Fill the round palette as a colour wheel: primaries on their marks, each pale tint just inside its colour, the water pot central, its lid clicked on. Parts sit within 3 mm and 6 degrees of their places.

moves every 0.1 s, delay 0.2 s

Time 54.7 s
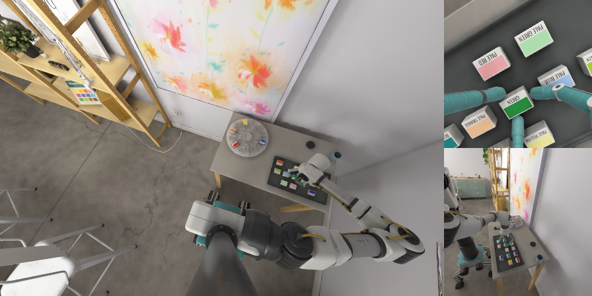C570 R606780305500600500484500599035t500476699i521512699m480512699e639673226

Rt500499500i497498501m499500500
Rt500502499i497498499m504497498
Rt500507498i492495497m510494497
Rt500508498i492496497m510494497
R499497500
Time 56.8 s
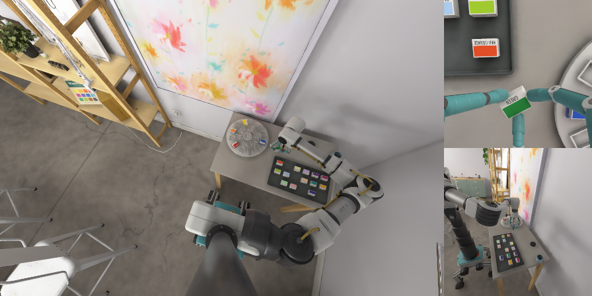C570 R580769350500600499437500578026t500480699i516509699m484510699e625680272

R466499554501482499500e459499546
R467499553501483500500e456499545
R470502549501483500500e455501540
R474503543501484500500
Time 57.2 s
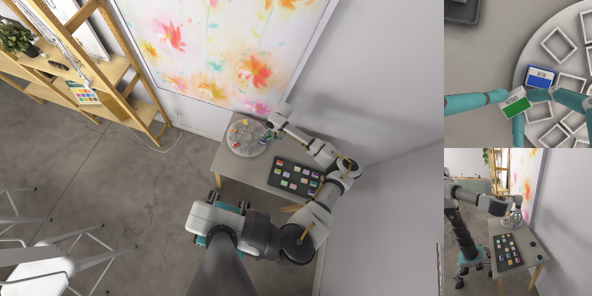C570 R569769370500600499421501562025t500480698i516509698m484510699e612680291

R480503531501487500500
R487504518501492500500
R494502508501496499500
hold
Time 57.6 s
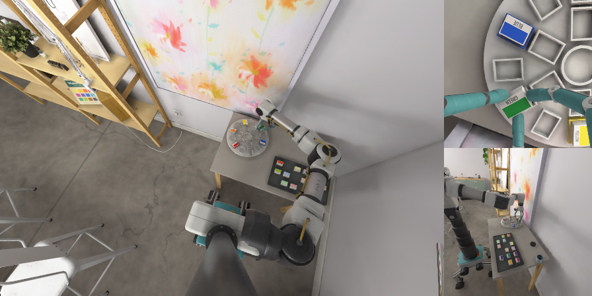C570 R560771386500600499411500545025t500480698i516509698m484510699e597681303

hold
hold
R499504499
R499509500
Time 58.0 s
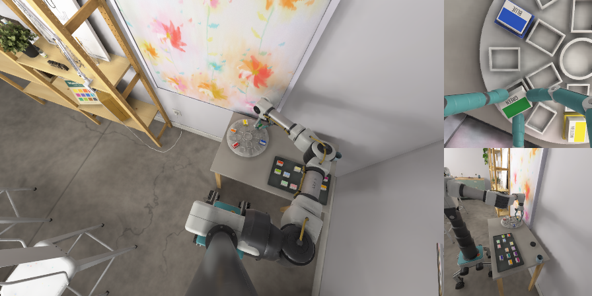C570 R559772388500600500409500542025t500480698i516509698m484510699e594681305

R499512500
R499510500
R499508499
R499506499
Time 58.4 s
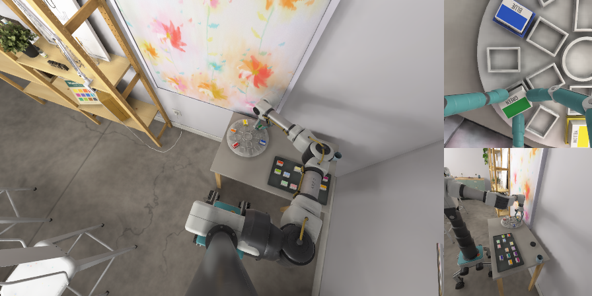C570 R559775389500600500409500542025t500480698i516509698m484510699e593683305

R499503499
hold
hold
hold
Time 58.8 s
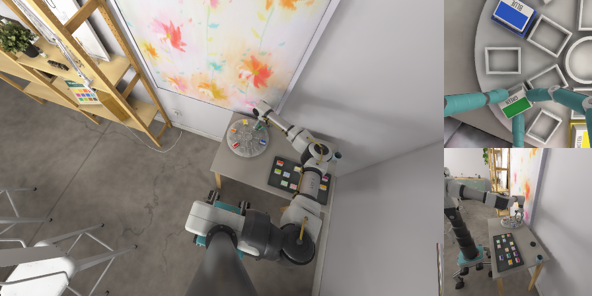C570 R559777389500600500409500542025t500480698i516509698m484510699e592684305

hold
Rt500505499i495498499m506495498
Rt500501500i500500501m500500501
Rt500499500i501500500m499500500
Rt500498500i501500500m499501500
Ri501501499m499500499
hold
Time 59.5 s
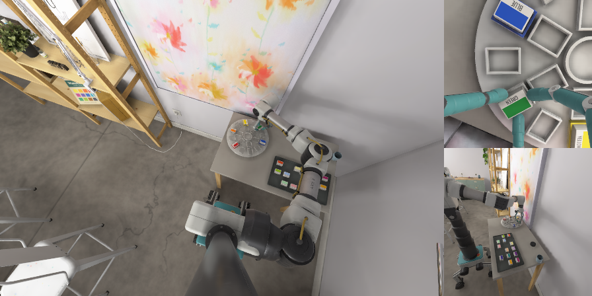C570 R559777389500600500409500542029t500478699i517509699m482511699e592684305

R499495499
R499487499
R503482495500498500500
R510485488500494500500i502501500m499501500
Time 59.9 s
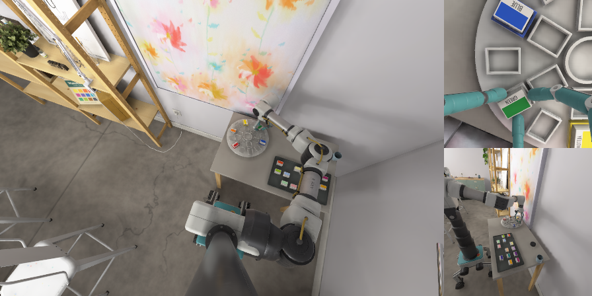C570 R559777388500600500409500542031t500477699i518510698m481511699e592684305

R521492477500490500500i502501501m498501501
R533495466500486500500t500499501i502501501e540493473
R541497457500484500500e547492464
R545497453500483501500i501501500m499500500e548492458
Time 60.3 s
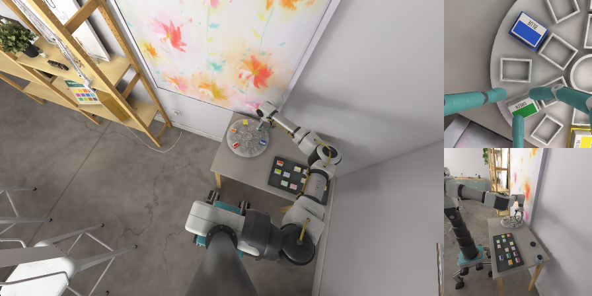C570 R564772383501600500406500534033t500477699i520511699m480512699e599682301

R545498452499482501500e544494455
R546499452499482500500e540493454
R545499452499482500500e536493454
R545499452499482500500e534491451
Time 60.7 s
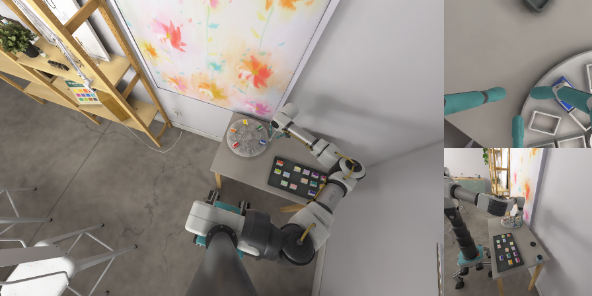C570 R580772367500600501401500513035t500476700i521512699m479512700e616679287

R545499452499483500500e530491451
R545499453500483500500e527490450
R545499453500483500500
R545499453500482500500
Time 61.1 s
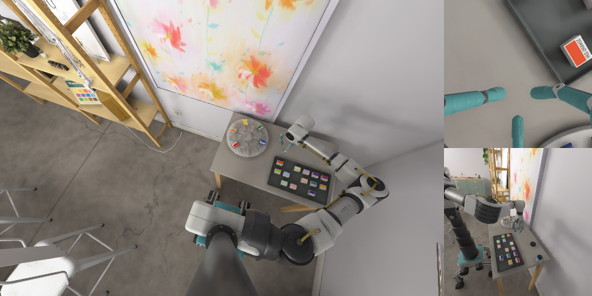C570 R597772350500600500400500490036t500476700i521512699m479512700e628676269

R545498453499482500500
R545499453499482500500
R545499453500483499500
R545500452500483499500
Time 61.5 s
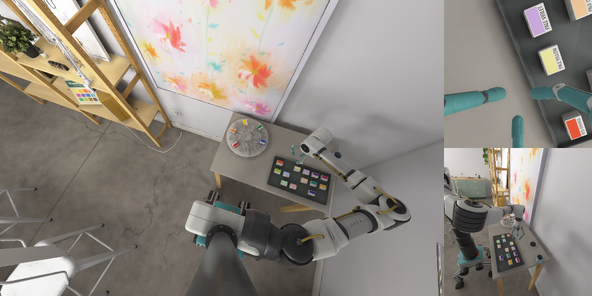C570 R614772333500600500405500468036t500476700i521512699m479512700e636672250

R543501454500483500500
R539503459499482500500
R531504468500485500500
R521505478500489500500
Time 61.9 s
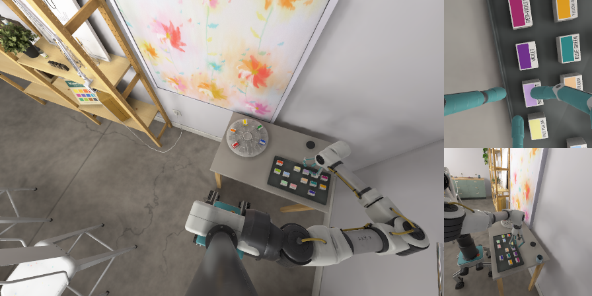C570 R630773316500600500414500448036t500476700i521512699m479512700e639668232

R511504487500493499500
hold
hold
hold
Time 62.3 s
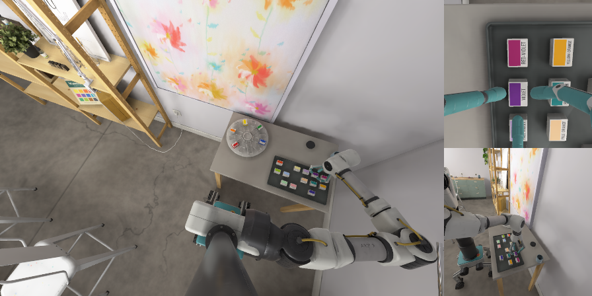C570 R637775309500600500422500437036t500476700i521512699m479512700e639667223

R499504499
R500509499
R500512499
R499510500
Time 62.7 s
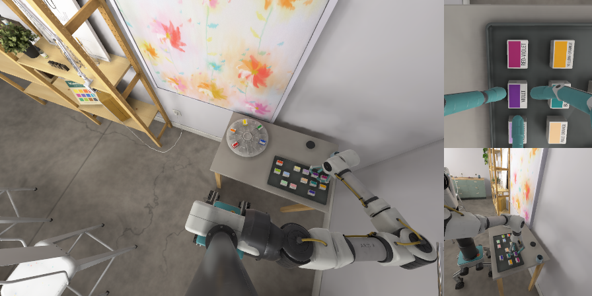C570 R638776309500600500422500437036t500476700i521512699m479512700e639667223

R499506500
hold
hold
Rt500504500i498499500m503499500
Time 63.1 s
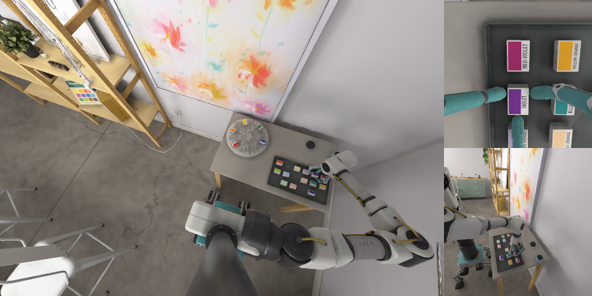C570 R638780309500600500422500437036t500476700i521512699m479512700e639668225

Rt500506500i496498500m504498500
Rt500506500m504498500
Rt500501500i501500500m501500500
Rt500505498i495497498m506497498
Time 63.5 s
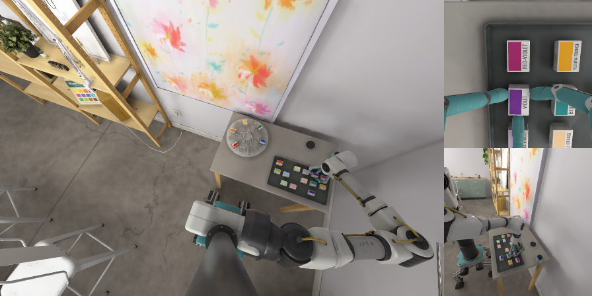C570 R638780309500600500422500437030t500480700i519512699m481511700e639668225

Rt500509497i489493497m511493496
R499497499t500510497i487492496m512492496
R498490499i487492496m512492496
R497482500500501500500t500510497
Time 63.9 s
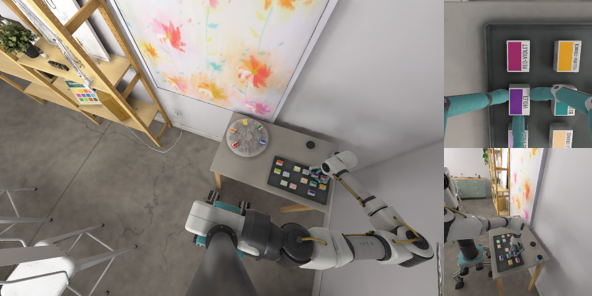C570 R638780309500600500422500437027t500482699i519511699m483510699e639668225

R490477503500504500500m512493496e501492500
R480476508500508500500
R464481514500512500500i487491496
R451486519500515500500
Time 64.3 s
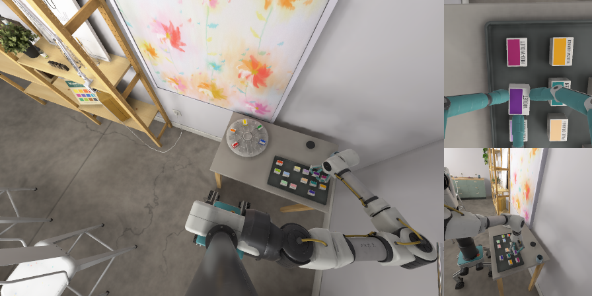C570 R636774309500600500421500439026t500482699i518511699m483510699e639666224

R444492522499517500500
R442495524500518500500
R441497523500518501500
R441498522500517501500e494509537
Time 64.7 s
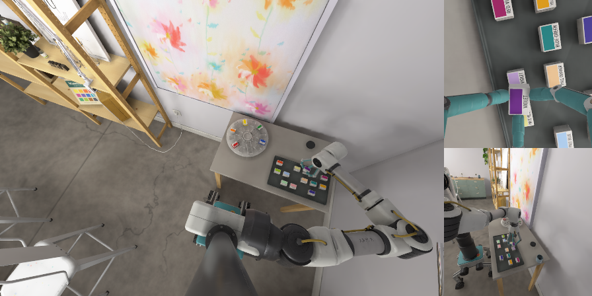C570 R619769316500600500411500455026t500482699i518511699m483510699e639667230

R442498523500517500500
R442498523500518500500
R442499523500518500500
R442499523500518500500
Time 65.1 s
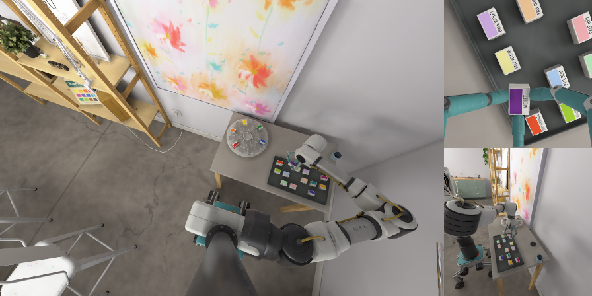C570 R598769325500600500403500476026t500482699i518511699m483510699e637671244

R442499523501517500500
R442499523501518500500e480512543
R442499522501518501500e477511543
R442499523500518500500
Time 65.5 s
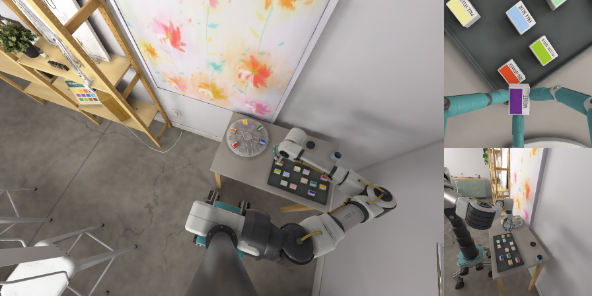C570 R578769334500600500400500498026t500482699i518511699m483510699e632676260

R442500523500517500500
R442501522500517500500
R446502520501517500500
R453502518501517500500
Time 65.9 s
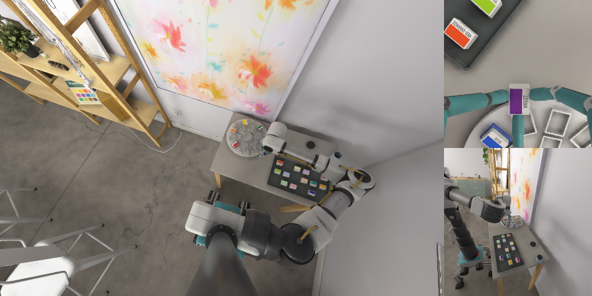C570 R557770342500600500402500521026t500482699i518511699m483510699e622681277

R466503513501513500500
R478504508500509501500
R489503503
Ri487490495m513494496
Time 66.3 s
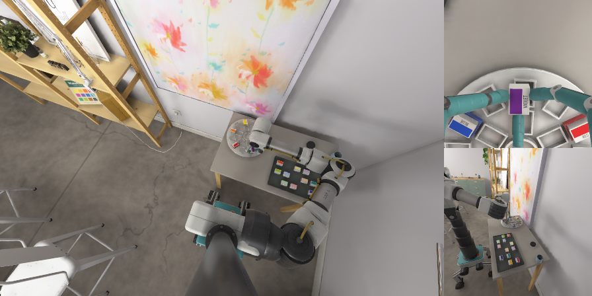C570 R542771348500600500408500539026t500482699i518511699m483510699e612686288

hold
hold
R500503499e501498500
R501506499500499499500
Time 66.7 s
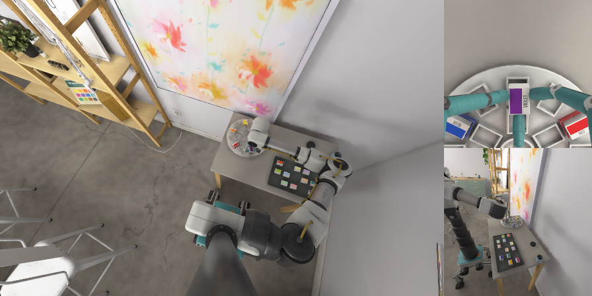C570 R541772349499600500409500541026t500482699i519510699m484510699e610687290

R501507499i486492495m511493496
R500506499
R499506499
R499506499
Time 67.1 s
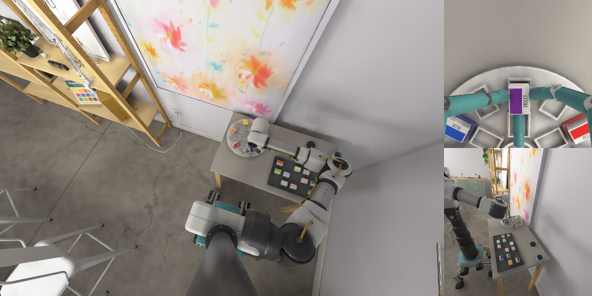C570 R541774349500600500409500540026t500482699i518511699m484510699e610687290

R498506499
R498505499
R499503499
hold
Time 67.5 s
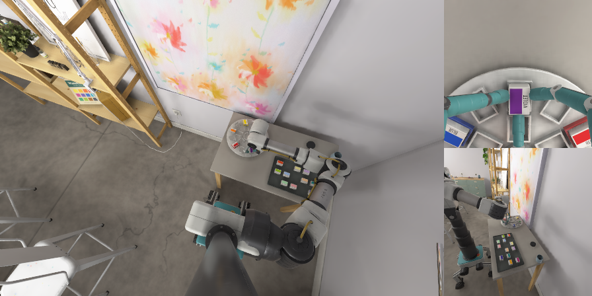C570 R541776349500600500408500540026t500482699i518511699m484510699e610688290

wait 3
Rt500505498i493495497m506496498
Rt500501500i500500501m500500501
Rt500499500i501500500m499501500
Rt500498500i501501500m499501500
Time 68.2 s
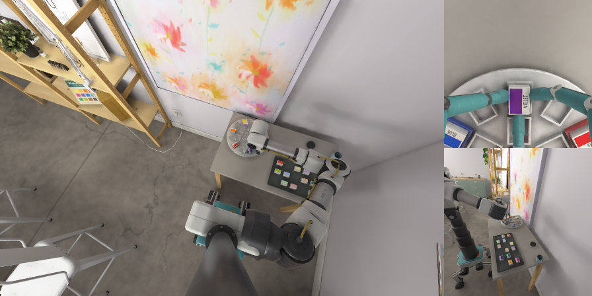C570 R541777349500600500408500540026t500482699i518511699m484510699e609689290

Ri501501499m498501499
Rt500498500i502501500
Rt500498500
Rt500497500i501500500m499500500
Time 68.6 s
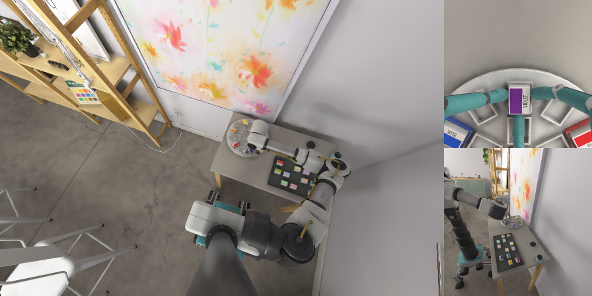C570 R541777349500600500408500540031t500479699i520512699m482511699e609689290

R499495500i499499500m499500500
R499487500m499500501
R504483497
R512486493m499500500
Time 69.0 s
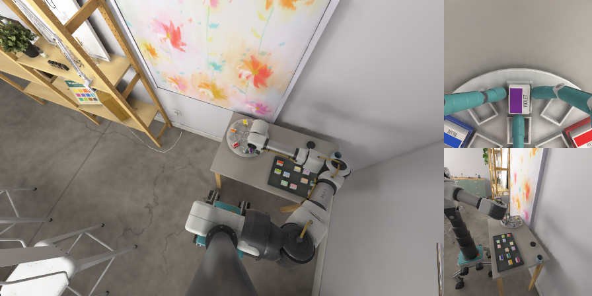C570 R541776349500600500408500540035t500476699i521512699m480512699e609689290

R526492487500499500500
R541496481
R551498476500499500500
R556499473500499500500
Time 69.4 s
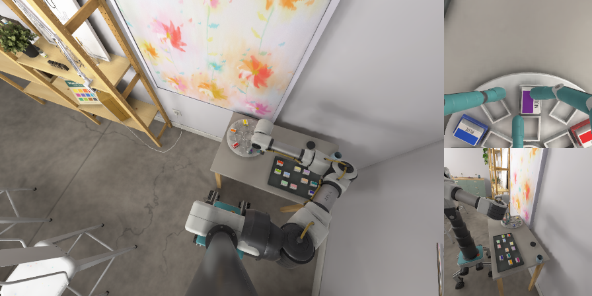C570 R548772346500600500408500540035t500476699i521512699m479512699e614686286

R556499473500498500500i501500500e533486453
R557500473e530484453
R554501475500498500500
R549503477
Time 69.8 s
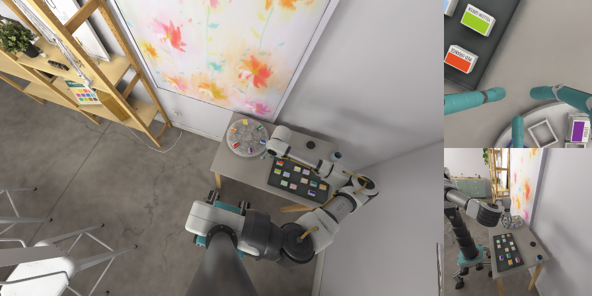C570 R568772337500600500408500538035t500476699i521512699m479512699e626683271

R538504481
R526505487500499499500
R514504493
hold
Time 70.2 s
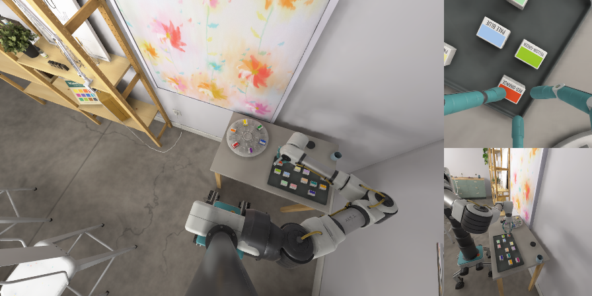C570 R584774329499600500407499537036t500476699i521512699m479512699e633678256

hold
hold
R499505499
R499510499
R499513498
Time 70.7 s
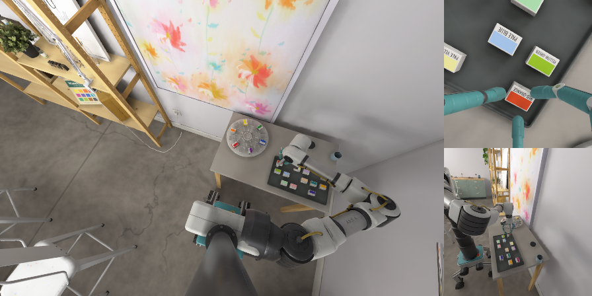C570 R587775328500600501407500536036t500476699i521512699m479512699e634678253

R499511499
hold
R498502500
hold
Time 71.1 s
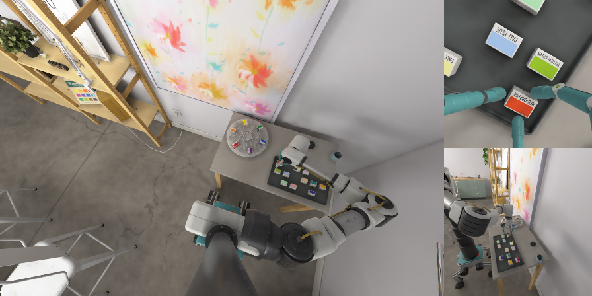C570 R587779327500600500407500536036t500476699i521512699m479512699e634680253

Rt500502500i498499500m502499500
Rt500504500i496498500m504498500
Rt500504500i496498500
Rt500504500i496498500m504498500
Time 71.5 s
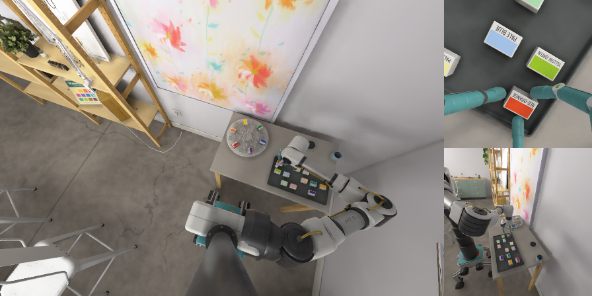C570 R587780328500600500407500536035t500477699i521512699m479512699e633680253

Rt500501500i498499500m502499500
Rt500505499i493496498m507496498
Rt500509497i487493496m512493496
Rt500510497i486492495m514492495
R499497499t500509497
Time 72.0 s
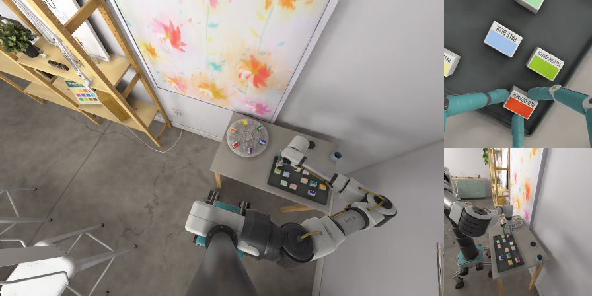C570 R587780328500600500407500536027t500481699i518510700m482510699e634680253

R499490499
R498483500i487493495m513493495
R495479502500504500500
R491480504500510500500
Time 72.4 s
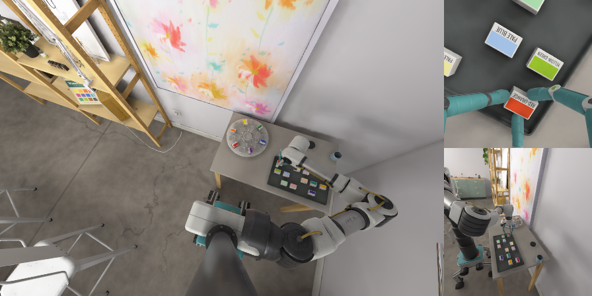C570 R587778327500600500407500536025t500482699i517509699m483509699e634680253

R485484507499516500500
R480488510499520500500e495499516
R477491512500521500500
R476493513500522500500
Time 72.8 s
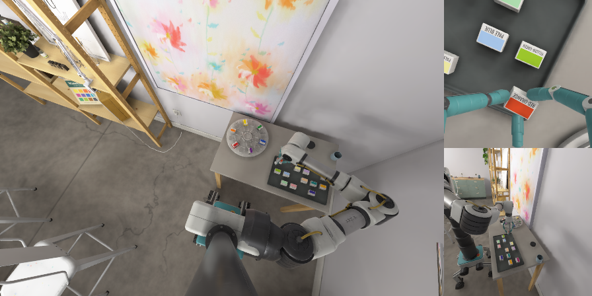C570 R584772329500600500413500548025t500482699i517509699m483509699e633678254

R476495512500522500500
R476496512500522500500
R476497513500522500500
R476498512500522500500i486494495m514494495
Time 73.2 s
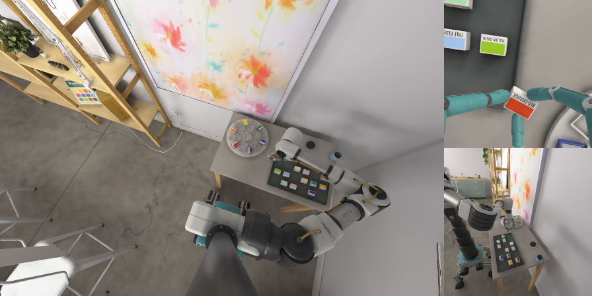C570 R576770334500600500429500571025t500482699i517509699m483509699e631680262

R476498512501522500500
R476498512501522500500
R476498512500522500500
R476498512500522500500
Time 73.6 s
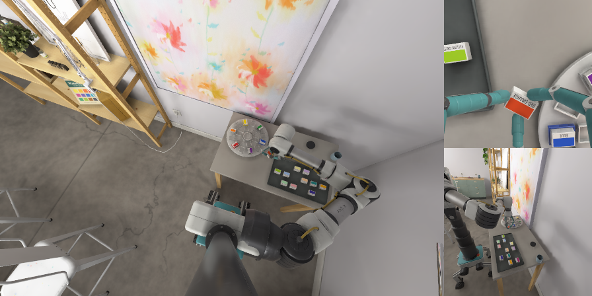C570 R567769339500600500452500588025t500482699i517510699m483510699e626683269

R475498513500523500500
R476499513501523499500e486506518
R476499512500522499500
R476499512500522500500
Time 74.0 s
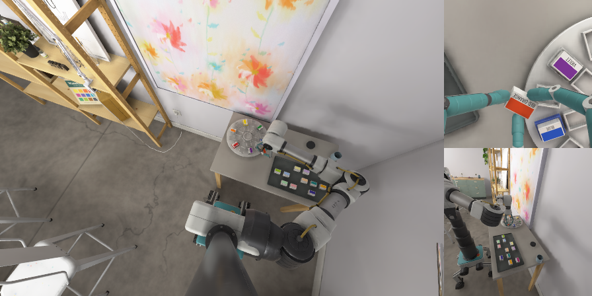C570 R559769344500600500479500598025t500482699i517510699m483510699e621687276

R476499512500522500500
R476499512501522500500
R476499512501522500500
R476499512501522500500
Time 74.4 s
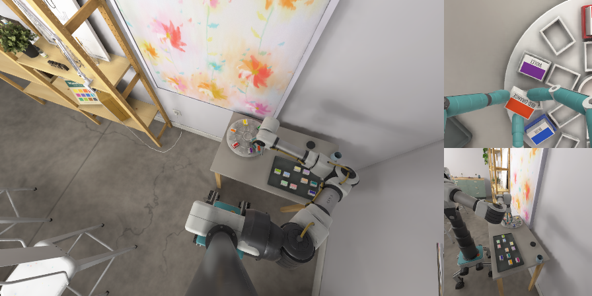C570 R551769348500600500506500600025t500482699i517510699m483510699e615689283

R476499512500522500500
R476498512500522500500
R476499513500522500500
R476499512501522500500e481505514
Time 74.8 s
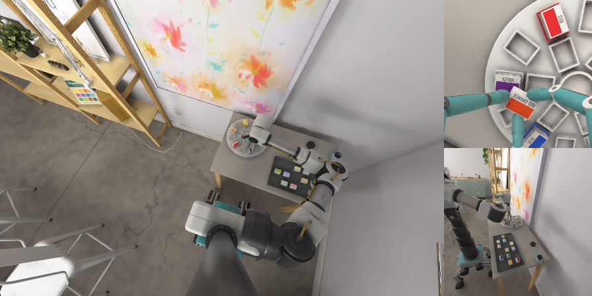C570 R543769353500600500534500594025t500482699i517510699m483510699e609693288

R476499512501522500500
R476499512501522500500
R476499512500522500500
R476499513500522500500
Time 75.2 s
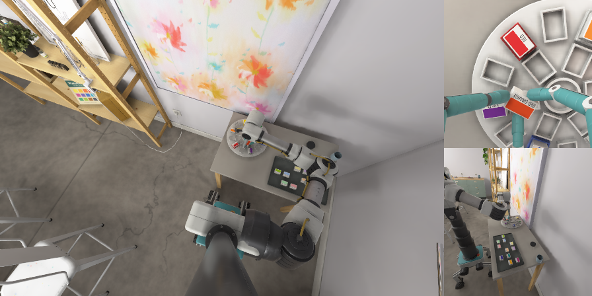C570 R534769358500600500559500581025t500482699i517510699m483510699e602695294

R476499513500522500500
R476500512501522500500
R476500511501522500500
R476500512501522500500t500507498m514495495
